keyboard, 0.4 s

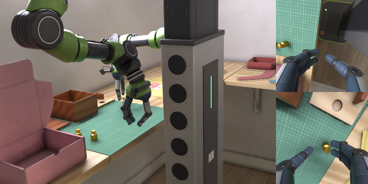R -112 486 1591, 0 100 8, 6 -8 99, 40, tips 0 -29 146, 12 28 147, -12 28 147. L -35 453 1162, -15 99 9, 86 17 -49, 16, tips 0 17 146, 12 -16 147, -12 -16 147. Base. Camera 551, -2 29 96, 100 6 0

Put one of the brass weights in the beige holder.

R> d16 r1 w9 e4
